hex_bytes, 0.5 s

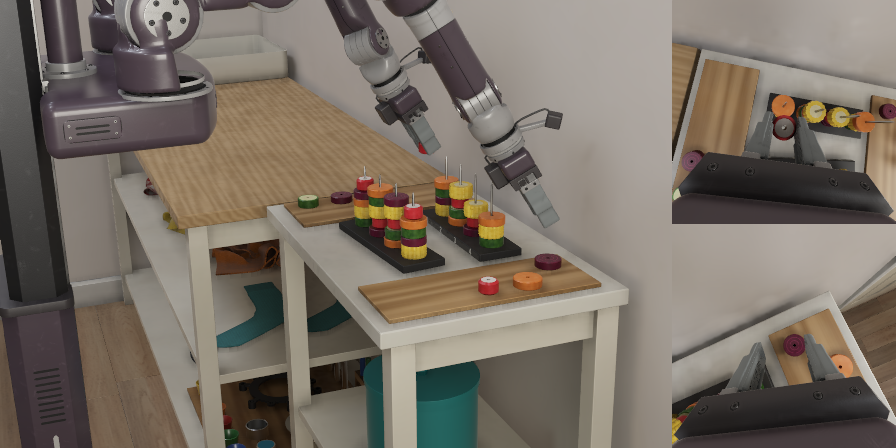R 319 539 1579, 50 87 4, 7 1 -100, 56. L 149 481 1819, 48 86 16, 32 0 -95, 31. Base. Camera 638, -1 33 94, 100 4 0

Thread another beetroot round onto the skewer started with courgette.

78789695C8008008006888148107FD800800800B01800800800
